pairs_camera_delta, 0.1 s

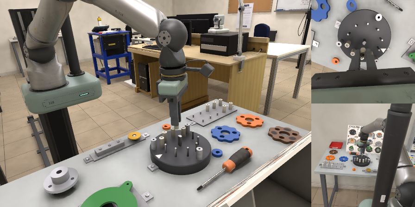R 57 45 580, 9 92 39, -37 39 -84, 12. Base. Camera 389, -6 -91 -40

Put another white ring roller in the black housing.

position x=-28 y=+20 z=-28 rotation rx=+0.0 ry=+0.0 rz=+0.1 grip=-12 | base forward=+0 left=+0 turn_left=+0.0
